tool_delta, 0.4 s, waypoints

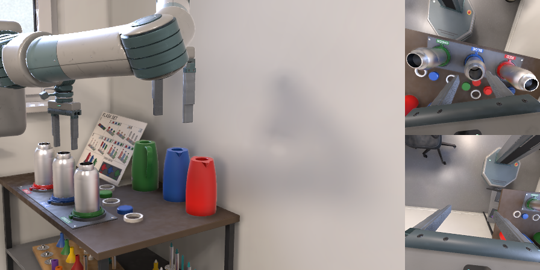R -72 180 1212, 0 100 0, -58 0 82, 128. L -511 398 1831, 0 100 0, -85 0 52, 81. Base. Camera 626, 0 19 98, 100 -2 0

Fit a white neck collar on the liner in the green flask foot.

R499499501500500500500 L499336514500500555500 B500500500
